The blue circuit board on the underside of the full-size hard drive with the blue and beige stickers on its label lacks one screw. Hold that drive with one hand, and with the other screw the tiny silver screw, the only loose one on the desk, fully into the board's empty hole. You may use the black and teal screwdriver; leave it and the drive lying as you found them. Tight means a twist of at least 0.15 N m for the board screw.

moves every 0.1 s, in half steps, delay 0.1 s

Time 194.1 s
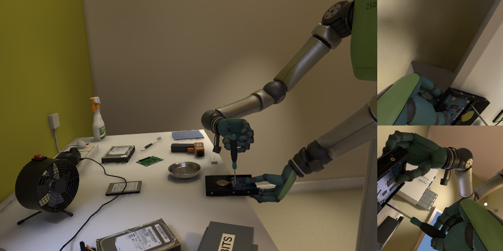C514 R529558420471508405596498471013t514530626i521558624m504558624r488566622l473570609e585534517 L540592425404506529500402519010t516469626i522443625m504445621r488447619l472438609e605510360

Li499507498r499501500
Lr499502501
hold
Lr499502501
R500500500 Lm500505498r500502500
R500500500500502500500 Lr501502499
R500500500500504500500 Lr502501498
R500500500500506500500 Lr502499499
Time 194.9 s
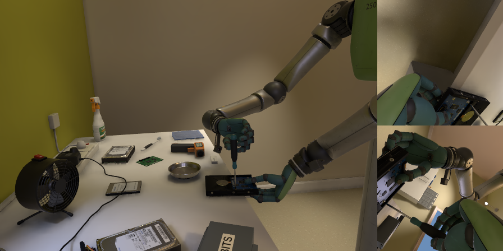C514 R529557420470508405595498470013t514530626i521558624m504558624r488566622l473570609e586535517 L540592425404506529500402519010t516469626i522443625m504446621r487448621l472438609e605510360

R500500500500508500500 Lr502498499
R503502499500510500500 Lr501499499
R503502499500512500500 Lr499500499
R502502501500510500500 Lr499501500
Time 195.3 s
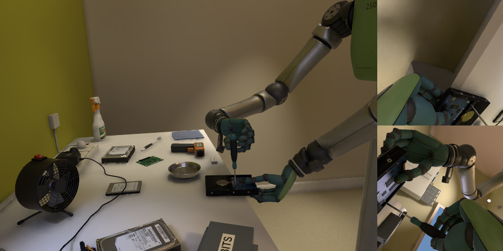C514 R529557420465508407593498464013t514530626i521558624m504558624r488566622l473570609e589536520 L540592425404506529500402519010t516469626i522443625m504446621r489446620l472438609e605510360

Lr499501501
hold
hold
R500500500
R501498498
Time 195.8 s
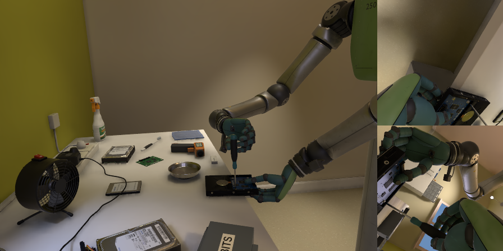C514 R529557421460508409592498460013t514530626i521558624m504558624r488566622l473570609e591537521 L540592425404506529500402519010t516469626i522443625m504446621r488447620l472438609e605510360

hold
R500500500
R500502500 Lr500501499
Li499507497r499502499
R500502500 Lr499502499
hold
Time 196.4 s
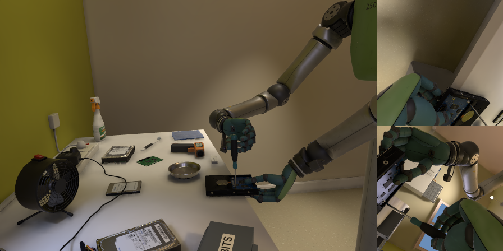C514 R529557420461508408592498460013t514530626i521558624m504558624r488566622l473570609e591537521 L540592425404506529500402519010t516469626i522443625m504446621r487448620l472438609e605510360

Lr501502499
hold
Lr502502499
R498502499500496500500 Lr502501500
R497502501500492500500
R497502501501486498500 Lr500501500
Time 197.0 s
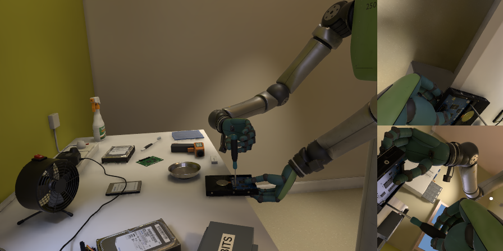C514 R529557420462508408593498462013t514530626i521558624m504558624r488566622l473570609e590537521 L540592425404506529500402519010t516469626i522443624m504446621r489448620l472438609e605510360

R496502500501482498500 Lr499501500
R494502500500478500500 Lt500477493r498501499
R494500498500476500500
R494500500502478501500 Lr499501499
